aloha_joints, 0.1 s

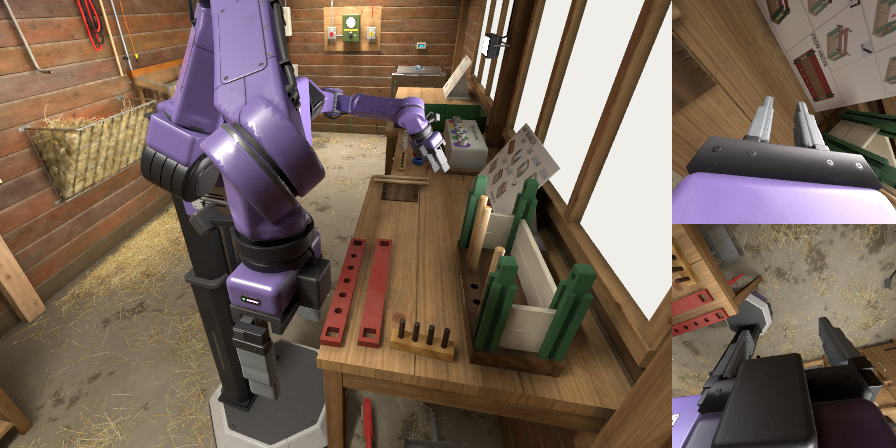R joints 158 -13 -48 115 48 -73 -39, 366 -459 328, 0 0 -100, 0 -100 0, 94. L joints 140 107 35 130 25 88 63, 454 429 186, 50 19 -84, 75 -59 31, 32. Torso joints 836. Base. Camera 505 -679 638, -30 80 -53, 94 34 -2
[2.447, 1.860, 0.618, 2.276, 0.442, 1.534, 1.099, 0.34, 2.761, -0.223, -0.845, 2.014, 0.843, -1.270, -0.674, 1.00, 0.836, 0.000, 0.000, 0.000]

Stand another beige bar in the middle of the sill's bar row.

[2.436, 1.875, 0.598, 2.270, 0.419, 1.508, 1.114, 0.34, 2.761, -0.224, -0.845, 2.015, 0.843, -1.269, -0.674, 1.00, 0.836, 0.000, 0.000, 0.000]
